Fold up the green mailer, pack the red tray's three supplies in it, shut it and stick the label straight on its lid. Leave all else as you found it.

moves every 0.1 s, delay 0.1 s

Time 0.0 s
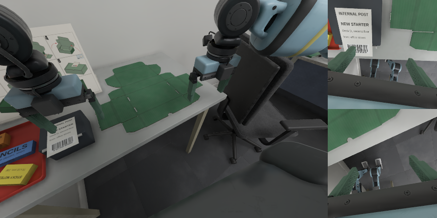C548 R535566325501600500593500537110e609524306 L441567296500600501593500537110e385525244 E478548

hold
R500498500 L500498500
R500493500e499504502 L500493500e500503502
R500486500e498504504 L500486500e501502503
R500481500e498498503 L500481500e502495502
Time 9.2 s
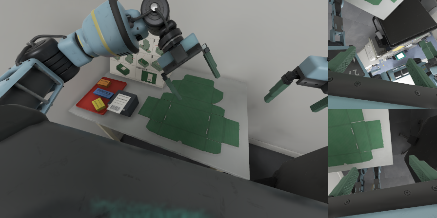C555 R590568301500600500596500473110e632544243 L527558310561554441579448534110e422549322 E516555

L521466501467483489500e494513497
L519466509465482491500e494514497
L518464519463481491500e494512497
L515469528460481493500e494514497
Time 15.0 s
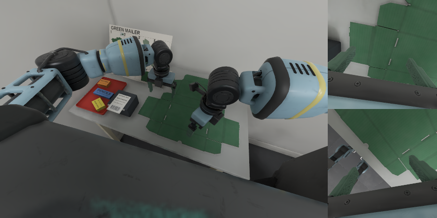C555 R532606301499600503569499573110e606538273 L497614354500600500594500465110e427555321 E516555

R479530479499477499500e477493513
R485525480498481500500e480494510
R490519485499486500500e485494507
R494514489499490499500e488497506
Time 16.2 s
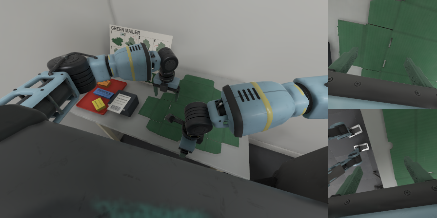C555 R522625290500600500535500594083e591536281 L504620351500600500594500465100e432558321 E516555

R500507500500500500460 L518517493
R499502500500500500460 L506506498
R499500500501500500460
R500500500500500500467
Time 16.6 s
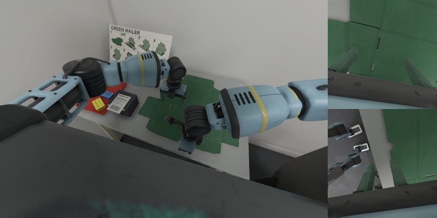C555 R522627290500600500535500594019e591538281 L511626349500600500594500465100e440561321 E516555

hold
hold
R500515503 L499514502
R500529505 L499528504
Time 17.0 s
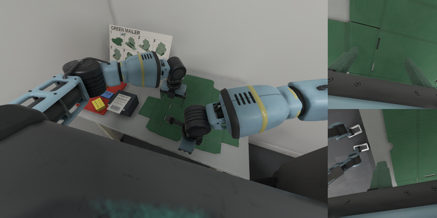C555 R522630291500600500535500594000e590540282 L511628350500600500594500465100e440562321 E516555

R500530504 L499532504
R500522504501500500500e494512502 L500525504
R500516501 L499520501
R500512500 L500515500
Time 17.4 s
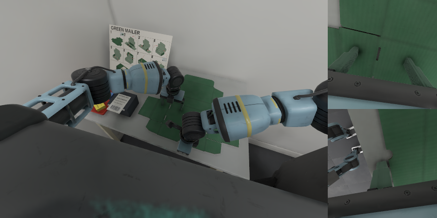C555 R522640292500600500535500594000e588546282 L511638351500600500594500465100e442567319 E516555

R500509500 L500515499
L500516499
hold
hold
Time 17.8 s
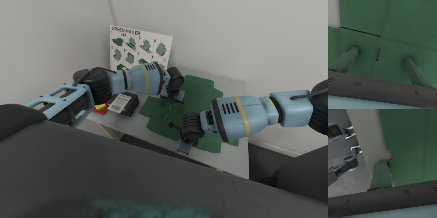C555 R522640293501600501535499594000e588546284 L511639352500600501594500465100e443568320 E516555

R501506503 L499516499499499501500
R502503507 L499517499499499502500
R503503510 L499518499500499503500
R504502513
R505499513 L499519499
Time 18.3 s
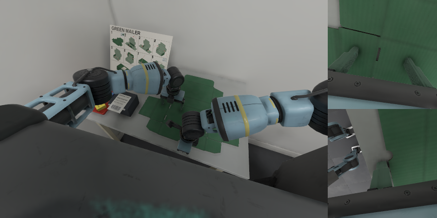C555 R523640294500600499535500594000e589547284 L511639352500600501594500465100e443568320 E516555

R504494509 L499519499500499504500
R503489508
R502487509 L498520499500500504500
R503484511
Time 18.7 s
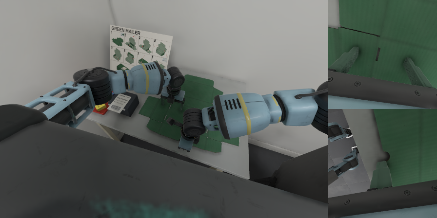C555 R523637295500600499535501594000e590545283 L511639352500600501594500465098e444568320 E516555

R505481515
R507479520
R509480525e504483498
R511483530
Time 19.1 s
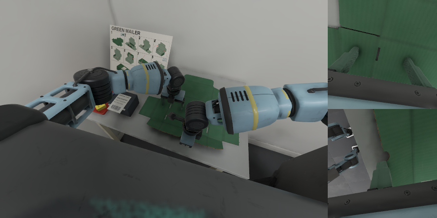C555 R525630299500600498535502594000e592539282 L511639353500600501594500466098e444568320 E516555

R514488534
R517497538
R518506539
R516511535
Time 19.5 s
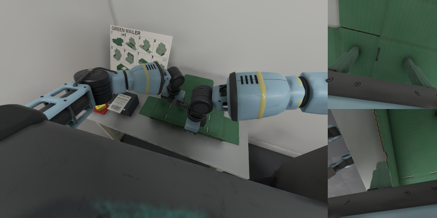C555 R530625310499600499535501594000e594538281 L512639352500600501594500466098e444568320 E516555

R514516531
R512521525
R509524519e492512503
R507522513e492510503
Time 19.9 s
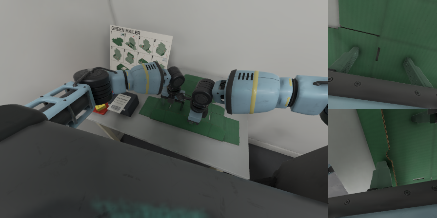C555 R534630321499600500535501594000e592543282 L512639352500600501594500466098e444568320 E516555

R506523510e495513502
R506521508
hold
hold
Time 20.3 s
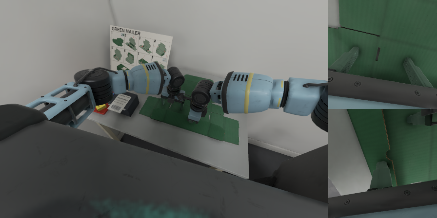C555 R534633324499600500535500594000e591545283 L512639353500600502594500466098e444568320 E516555

R505517506500500499500
hold
hold
hold
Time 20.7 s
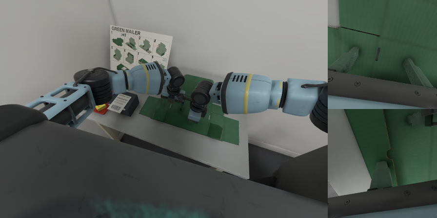C555 R535634324499600500535500594000e590546283 L512639353500600501594500466098e444568320 E516555

hold
hold
hold
hold
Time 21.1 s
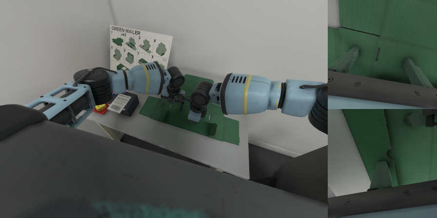C555 R535635324499600501535500594000e590546283 L512639353500600501594500466098e444568320 E516555

R503513502
R503516502
R503516502
R503513501
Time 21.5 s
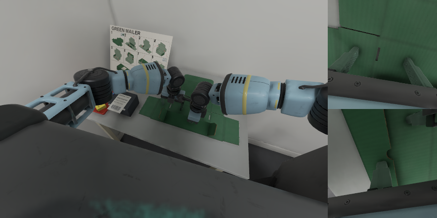C555 R535635325499600501535499594000e590546283 L512639353500600501594500466098e444568320 E516555

R503500498
R503485491499499500500
R505482472
R509487456e524480488
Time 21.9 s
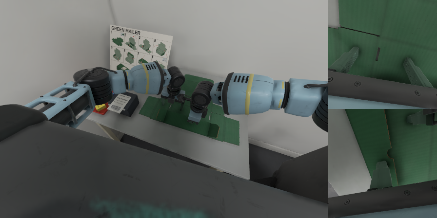C555 R535632322500600501534499594000e592544282 L512638352500600501594500466098e444568319 E516555

R516500452e526487485
R524511456e529497482
R533517462e533502478
R539517468e533504475
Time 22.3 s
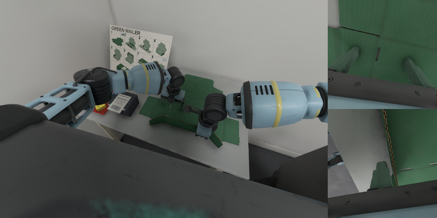C555 R542631303500600501534499594000e604539275 L512639352500600501594500466098e444568319 E516555

R542512485e530501475
R543508503499504500500e527507475
R537505521499519500500e520513480
R529503532499533500500
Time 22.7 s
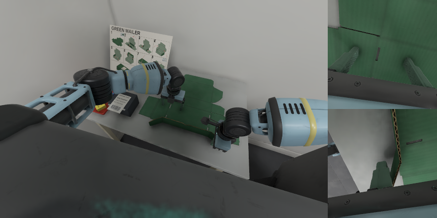C555 R559636295500600501536499593000e617540265 L512639352500600501594500466098e444568320 E516555

R516502538499541500500
R503502540499545500500
R489502537500546500500e479506521
R477501532500546500500e475504523
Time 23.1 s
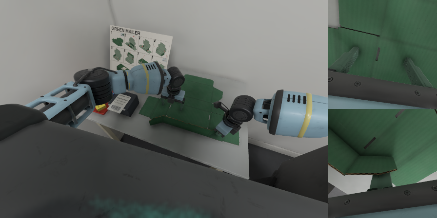C555 R566636310500600500582500558000e617545265 L512639352500600501594500466098e444568320 E516555

R468501522500546501500e474505522
R462501511500545501500e475505519
R460502496500538500500e478504515
R462501487500529500500e483502511
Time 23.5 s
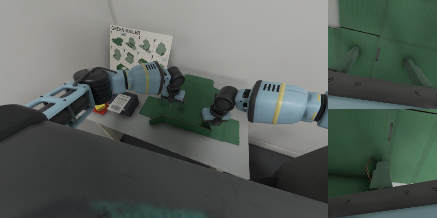C555 R553636319500600500600500493000e606547274 L511638352500600501594500466098e444568319 E516555

R475502488500516501500e490501506
R493502495499506501540
R515501511500501502540
R532501524500500502540
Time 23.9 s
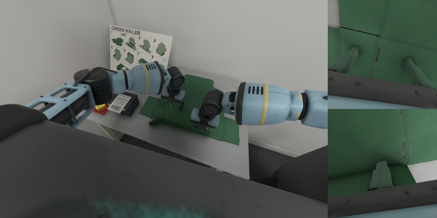C555 R543636314500600501594500466002e601548277 L512639352500600501594500466098e444568319 E516555

R541501531501500502539
R542501532501500503500
R542501532501500503500
R542501531501500502500e505504496
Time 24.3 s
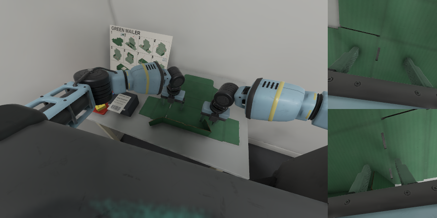C555 R560635327495600502594505466056e608550272 L512639352500600501594500466098e444568319 E516555

R541501531501500502500e501504499
R539502530501500502500e499507501
R530505523500500502500e496509502
R519508516
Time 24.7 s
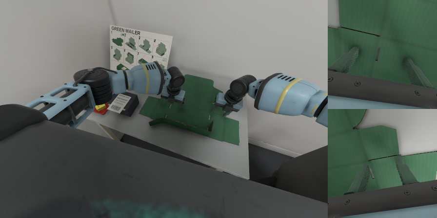C555 R577635339492600503594509466056e608553272 L512638352500600501594500466098e444568319 E516555

R509512510
R502515504
R500510502
R500507502
